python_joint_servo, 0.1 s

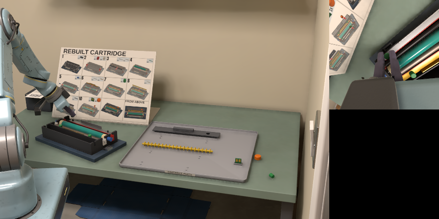R joints -103 47 -17 97 -52 37 98, 142 585 862, 54 21 -82, 36 -93 0, 11. Torso joints 490. Base. Camera 447 -1078 1529, 3 93 -37, 100 -4 -2
arm.servo_j([-1.806, 0.826, -0.295, 1.692, -0.903, 0.653, 1.707])
arm.gripper.move(0.011)
torso.move(0.490)
base.move(0.000, 0.000, 0.000)

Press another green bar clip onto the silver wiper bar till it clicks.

arm.servo_j([-1.805, 0.827, -0.295, 1.692, -0.902, 0.651, 1.706])
arm.gripper.move(0.000)
